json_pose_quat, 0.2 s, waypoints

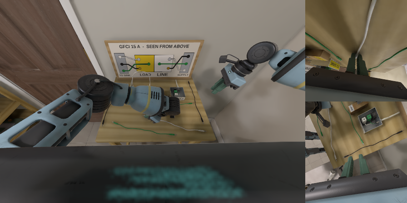R 472 -324 184, 6 33 -94, 98 -21 -1, 18. L 427 27 16, 23 60 -77, -93 36 0, 7. Base. Head -1 52. Camera 114 -2 556, 61 -1 -79, -2 -100 0
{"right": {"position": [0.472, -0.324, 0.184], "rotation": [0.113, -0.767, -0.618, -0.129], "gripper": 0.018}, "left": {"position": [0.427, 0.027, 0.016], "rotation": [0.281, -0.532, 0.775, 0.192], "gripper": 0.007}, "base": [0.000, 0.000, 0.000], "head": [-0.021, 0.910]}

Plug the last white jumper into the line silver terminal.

{"left": {"position": [0.426, 0.027, 0.016], "rotation": [0.281, -0.531, 0.775, 0.193], "gripper": 0.000}}
